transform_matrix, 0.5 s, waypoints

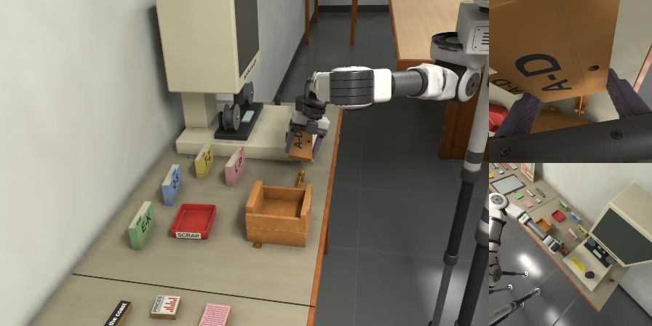R 643 -28 103, 26 19 -95, -91 -28 -30, 74. Base. Camera 439 1265 821, 25 -83 -50, -97 -26 -6
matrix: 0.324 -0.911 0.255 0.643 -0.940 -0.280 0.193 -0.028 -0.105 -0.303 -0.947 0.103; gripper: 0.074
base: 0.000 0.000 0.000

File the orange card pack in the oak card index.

matrix: 0.573 -0.667 0.475 0.705 -0.724 -0.684 -0.087 -0.006 0.383 -0.294 -0.876 0.081; gripper: 0.065
